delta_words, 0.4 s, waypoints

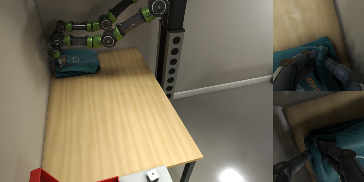R -651 802 1459, 0 100 0, 99 0 12, 2, tips 0 -14 145, 12 4 146, -12 5 147. L -586 803 1239, 0 100 0, -98 0 18, 1, tips 0 14 143, 12 -5 146, -12 -4 146. Base. Camera 1716, 1 64 77, 100 -1 0

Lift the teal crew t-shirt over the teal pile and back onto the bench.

R left 5 down 2 near 1 tipaway 0 close 1t500533480i500475485m500473484 L left 5 down 3 near 1 tipaway 0 close 1t500470483i500525485m500525485 B500500500
